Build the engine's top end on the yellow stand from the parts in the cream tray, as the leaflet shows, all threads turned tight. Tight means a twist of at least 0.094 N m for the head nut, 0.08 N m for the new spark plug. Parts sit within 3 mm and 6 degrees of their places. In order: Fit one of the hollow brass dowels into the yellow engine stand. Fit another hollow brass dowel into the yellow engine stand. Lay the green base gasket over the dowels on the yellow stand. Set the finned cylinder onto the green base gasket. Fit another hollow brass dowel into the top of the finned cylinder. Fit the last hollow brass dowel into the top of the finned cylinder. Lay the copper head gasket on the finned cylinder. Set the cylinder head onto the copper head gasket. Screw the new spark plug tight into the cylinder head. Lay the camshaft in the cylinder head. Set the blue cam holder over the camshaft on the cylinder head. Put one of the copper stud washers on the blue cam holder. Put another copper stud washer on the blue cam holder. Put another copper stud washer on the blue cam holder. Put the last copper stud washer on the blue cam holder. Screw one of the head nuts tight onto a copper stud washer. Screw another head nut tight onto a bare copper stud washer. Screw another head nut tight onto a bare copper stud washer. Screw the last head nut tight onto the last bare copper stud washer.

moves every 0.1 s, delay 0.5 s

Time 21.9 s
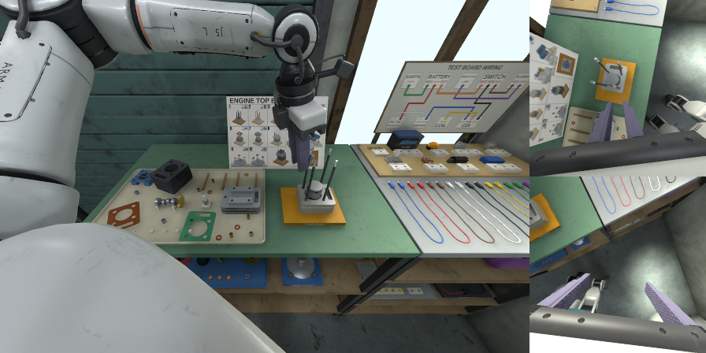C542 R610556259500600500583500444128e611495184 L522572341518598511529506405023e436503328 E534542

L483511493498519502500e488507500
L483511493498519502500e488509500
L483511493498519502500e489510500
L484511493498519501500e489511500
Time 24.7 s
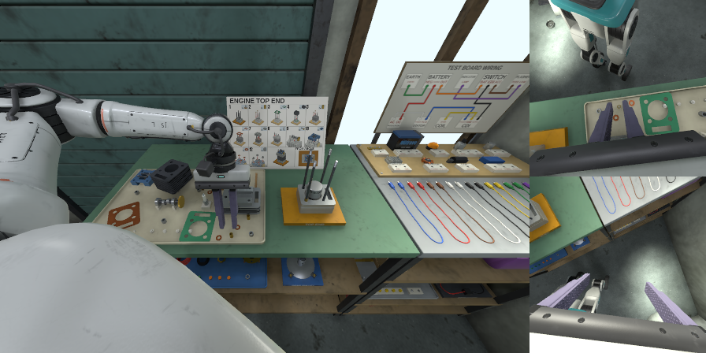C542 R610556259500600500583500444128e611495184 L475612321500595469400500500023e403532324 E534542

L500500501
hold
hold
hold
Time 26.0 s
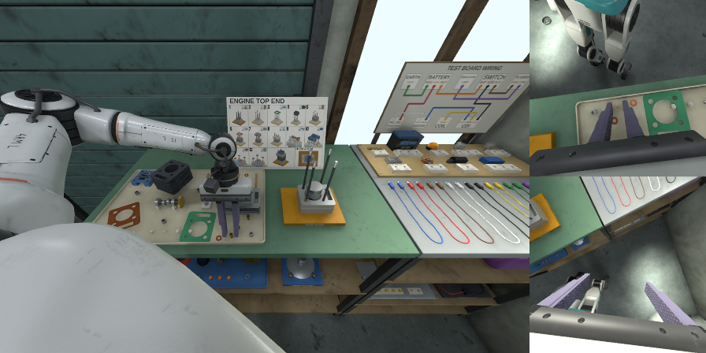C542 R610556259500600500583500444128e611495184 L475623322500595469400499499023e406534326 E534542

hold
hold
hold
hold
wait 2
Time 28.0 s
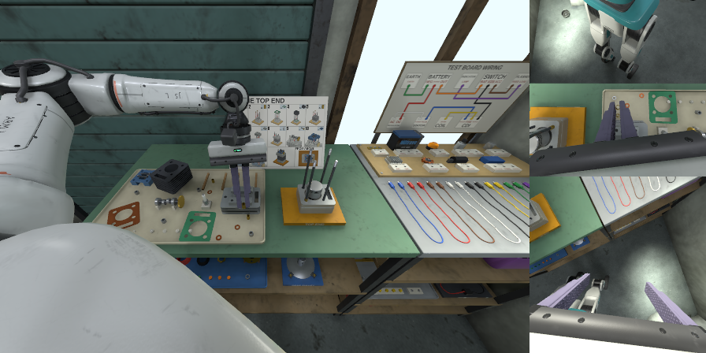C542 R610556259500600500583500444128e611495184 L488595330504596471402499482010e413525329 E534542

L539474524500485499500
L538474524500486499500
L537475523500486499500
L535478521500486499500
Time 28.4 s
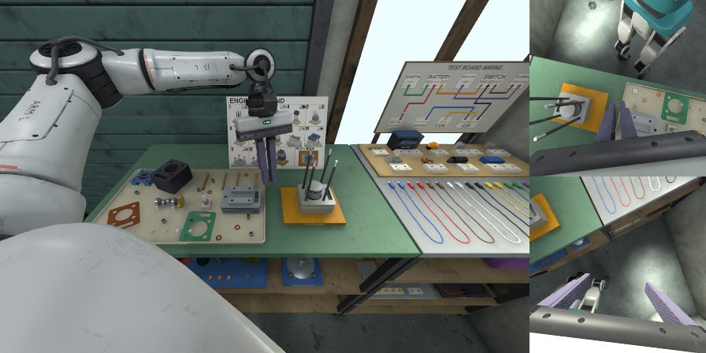C542 R610556259500600500583500444128e611495184 L506583340511596473408499460010e428518333 E534542

L526489516500490499500
L515500510500494499500
L506504505
L502502502
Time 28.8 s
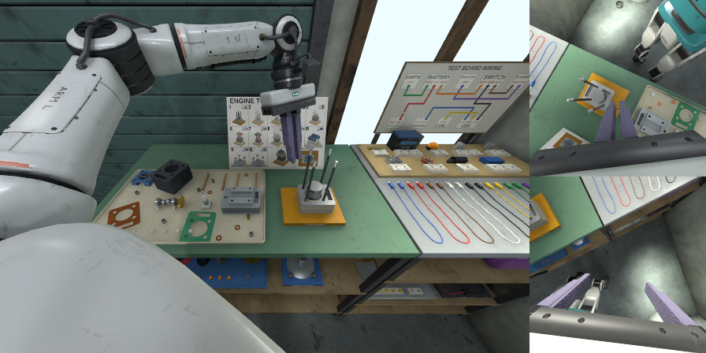C542 R610556259500600500583500444128e611495184 L523572351517596476419499441010e444513334 E534542

hold
hold
hold
hold
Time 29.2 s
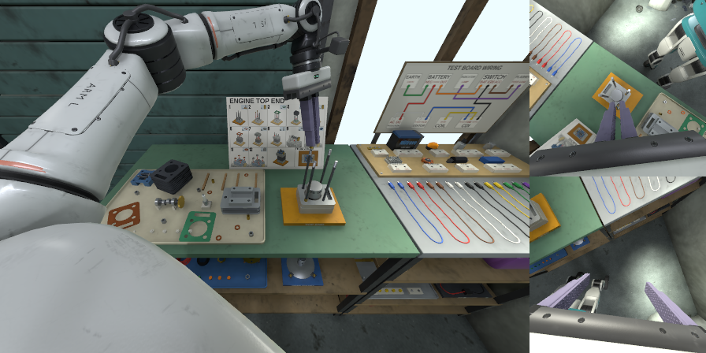C542 R610556259500600500583500444128e611495184 L534566358521595478429499429010e457512333 E534542

L498502501
L498505501
L499507500
L500506500
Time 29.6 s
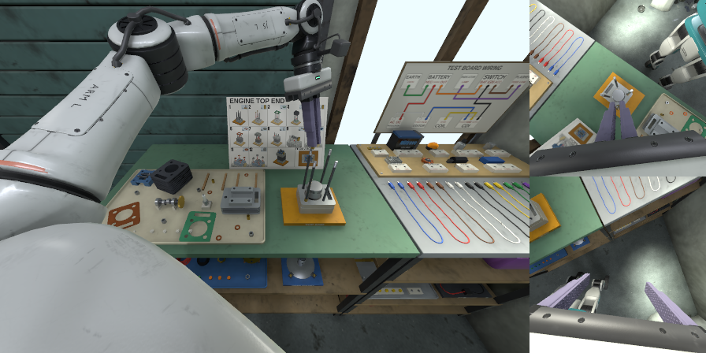C542 R610556259500600500583500444128e611495184 L535567358522595478430500429010e457513333 E534542

hold
hold
hold
L500511500
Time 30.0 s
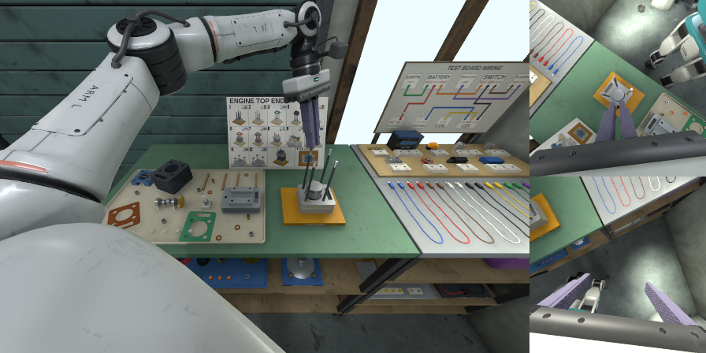C542 R610556259500600500583500444128e611495184 L534568359522595478430500429010e457513333 E534542

L500524500
L500534500e495510503
L500539500
L499541500
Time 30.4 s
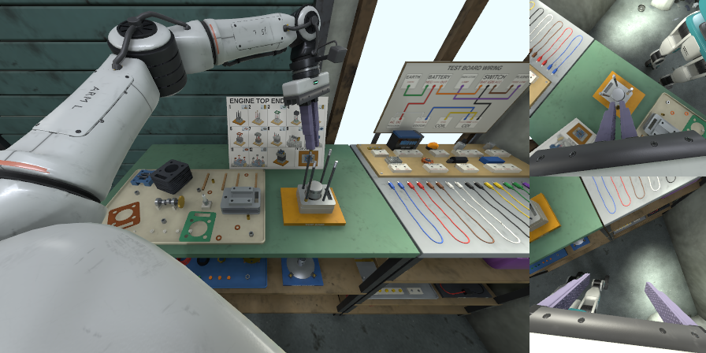C542 R610556259500600500583500444128e611495184 L534569359522595478430500429010e456514334 E534542

L500541500
L500541500
L499539500
L500532500
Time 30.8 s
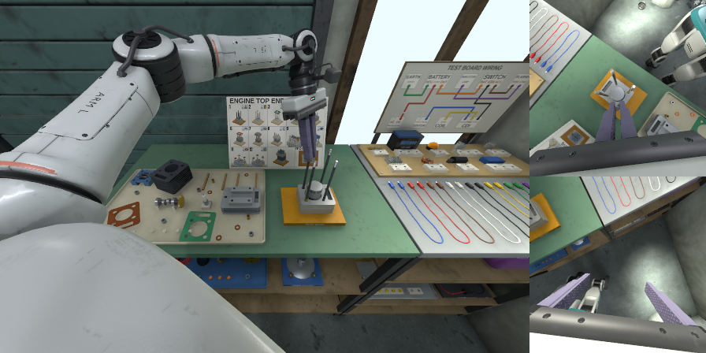C542 R610556259500600500583500444128e611495184 L534580359522595478430500429010e455516335 E534542

L500524500
L500517500
L500511500
L500506500
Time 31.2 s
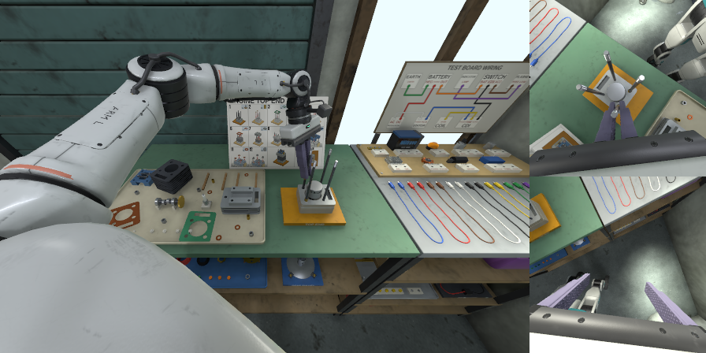C542 R610556259500600500583500444128e611495184 L534599359522595478430500429010e454524337 E534542

hold
hold
L500501500500500500510
hold
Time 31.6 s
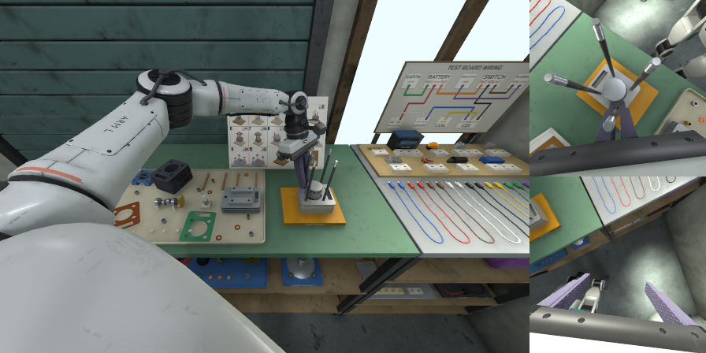C542 R610556259500600500583500444128e611495184 L534608359522595478430500429010e455530338 E534542

hold
hold
hold
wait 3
L500487500
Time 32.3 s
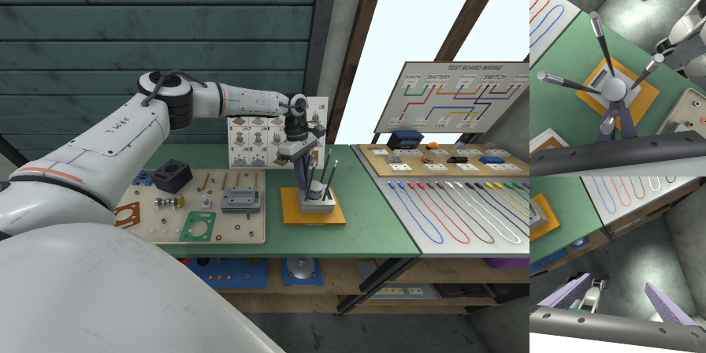C542 R610556259500600500583500444128e611495184 L534609359522595478430500429017e455530338 E534542

L500474500
L500463500e499480497
L500458500
L500456500
L500456500
L500455500
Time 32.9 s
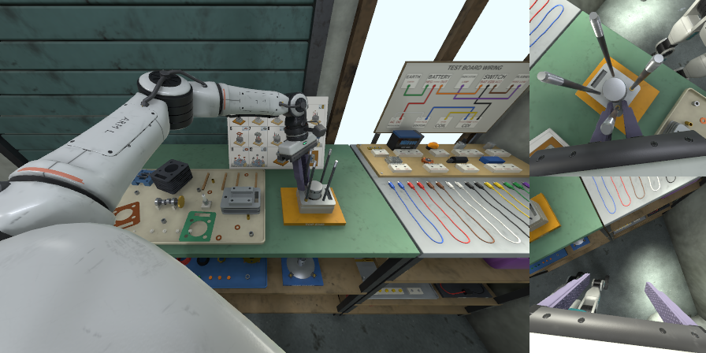C542 R610556259500600500583500444128e611495184 L534607359522595478430500429020e455530337 E534542

L499456500500500500540
L496460498500499501540
L491465498500496502540
L487477499501490503540e489483495
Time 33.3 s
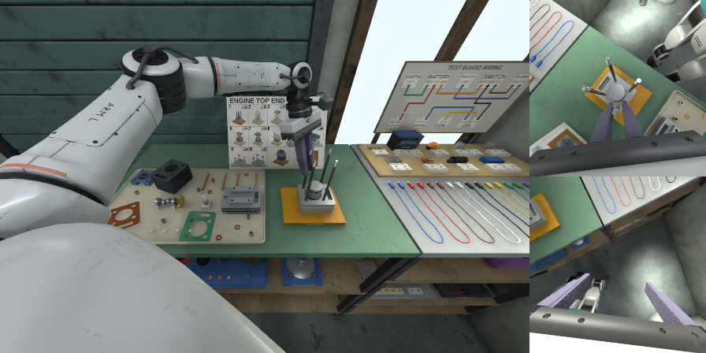C542 R610556259500600500583500444128e611495184 L534590359522595478430500429020e454521336 E534542

L484489499501485504540
L481497498501482505540
L478501497501481505524
L475505497502482504500
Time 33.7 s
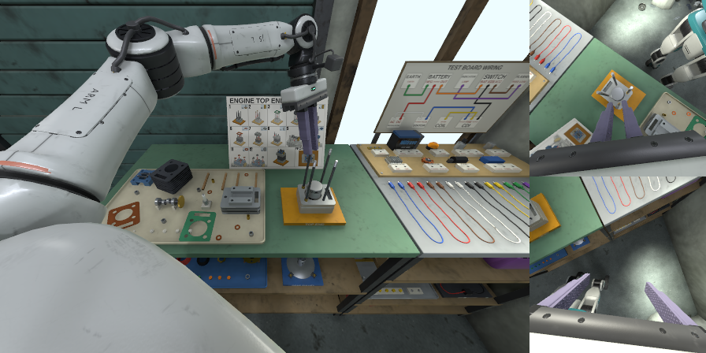C542 R610556259500600500583500444128e611495184 L533571359522595479430500428025e455514334 E534542

L472509497502482504500
L474511497502482504500
L478511497502482503500
L482510498502481503500e482496494
